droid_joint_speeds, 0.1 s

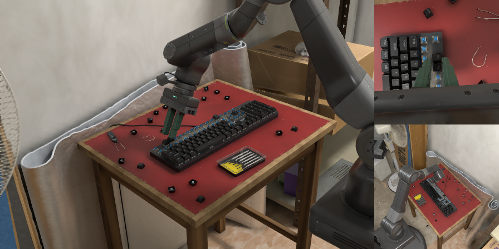R joints -14 45 75 34 56 88, 600 190 55, 2 48 -87, 100 -4 0, 19. Torso joints 323. Base. Camera -246 918 710, 63 -60 -49, -71 -71 -5

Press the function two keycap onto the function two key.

[-0.01, -0.05, 0.11, 0.02, -0.22, 0.28, 0.83, 0.000, 0.000, 0.000, 0.00]
